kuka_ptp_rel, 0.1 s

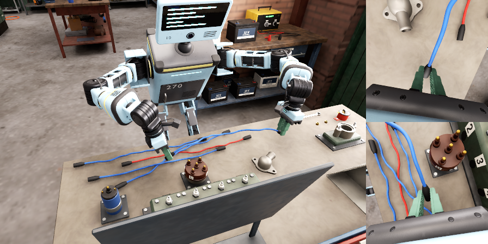R joints 132 40 -91 76 -72 80 -51, 635 -218 86, 10 34 -93, 99 -7 8, 16. L joints 139 38 -104 69 -72 88 -61, 634 289 82, 1 -10 -99, -100 0 -1, 15. Torso joints 318. Camera 1239 -351 717, -76 24 -61, 30 96 0

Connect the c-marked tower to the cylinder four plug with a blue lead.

R: PTP_REL {A1 -1.67, A2 2.18, A3 2.40, A4 -0.45, A5 3.49, A6 -2.48, A7 -1.18}
R: GRIP(0.0)
L: PTP_REL {A1 -0.63, A2 0.42, A3 1.49, A4 0.93, A5 4.14, A6 -3.48, A7 1.73}
L: GRIP(0.0)
SET_torso({t1 -0.9})
